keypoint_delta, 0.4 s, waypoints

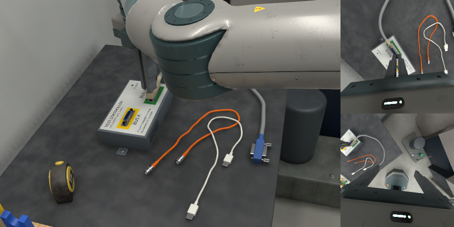R 271 235 853, 0 100 0, 88 0 47, 128. L -94 524 714, 0 100 1, 75 1 -66, 7. Camera 622, -5 65 75, 100 8 0

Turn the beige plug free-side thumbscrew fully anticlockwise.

R500500500500500499500500499 L500500500500499521502500474
